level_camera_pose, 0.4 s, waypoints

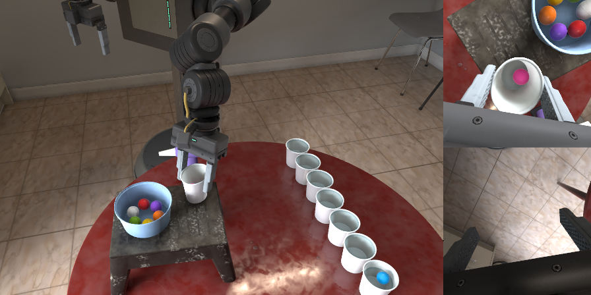R -382 436 987, 0 100 0, 85 0 -52, 110. L -59 547 545, -14 97 -21, -84 0 55, 58. Camera 734, 0 64 77, 100 0 0
R404609497500600500585500448110 L485637386486597479416500555058

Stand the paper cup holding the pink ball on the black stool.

R405609497 L485639386486597478416500555057
